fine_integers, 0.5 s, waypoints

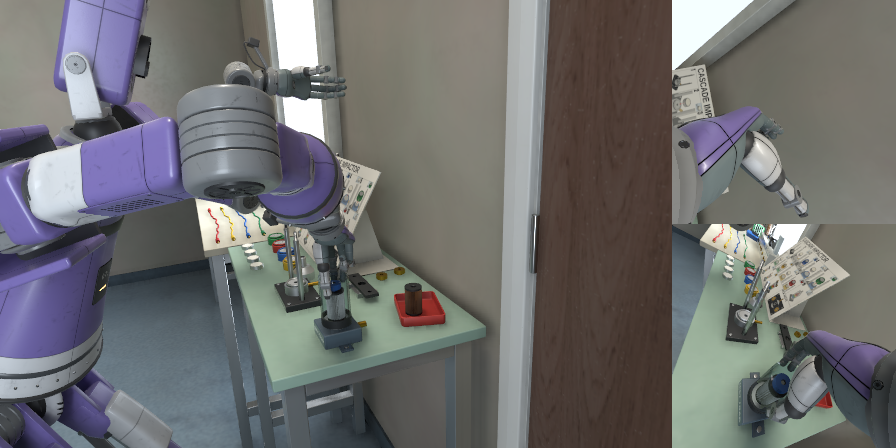R 440 57 117, 0 -1 -100, 30 96 -1, 61, tips 15 8 124, 24 84 125, 6 85 126, -10 40 66. L 483 401 498, 94 -33 3, -32 -90 28, 96, tips 15 12 123, 21 -106 124, 4 -106 125, -13 -107 122. Base. Camera 442 -757 473, 1 96 -28, 100 -4 -8
44035,5672,11659,-4695,-31054,122,6117,1488,844,12442,2372,8450,12543,606,8472,12556,-986,4044,6603,48284,40051,49812,19232,-471,18961,9600,1504,1196,12309,2110,-10564,12424,396,-10617,12530,-1255,-10692,12153,0,0,0

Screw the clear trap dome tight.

44124,5752,11634,7618,-30504,57,6112,1483,870,12443,2374,8444,12545,607,8452,12553,-985,4044,6615,48309,40033,49800,19237,-472,18960,9600,1501,1196,12309,2112,-10563,12425,396,-10616,12531,-1257,-10692,12153,-4,-16,0
